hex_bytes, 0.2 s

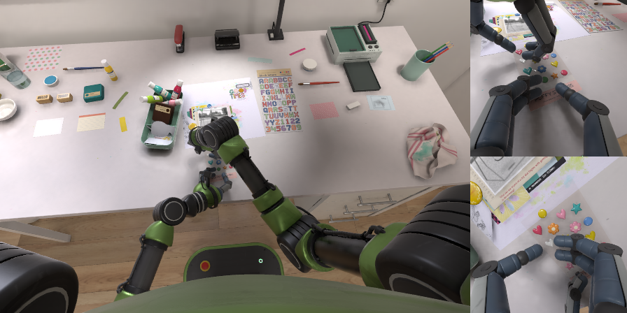R -95 772 401, 4 99 14, 93 2 -36, 15, tips 0 -17 130, 12 16 131, -12 15 131. L -58 770 313, 21 57 80, 97 0 -26, 20, tips 0 19 145, 12 -18 146, -12 -17 146. Camera 1533, 0 90 44, 100 0 0

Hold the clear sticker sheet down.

800800800800800800E00800800800800800800800800800803807809800800800D53800800800800800800800800800
